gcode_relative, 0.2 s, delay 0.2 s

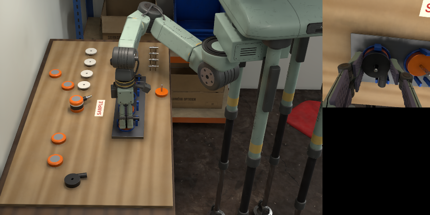R 560 44 862, 0 1 -100, -10 -100 -1, 47. Base. Camera 718 1360 1932, -17 -77 -61, -98 19 2

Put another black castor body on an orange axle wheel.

G91 G1 X0.0 Y0.1 Z0.6 A0.0 B0.0 C0.5 S58.3
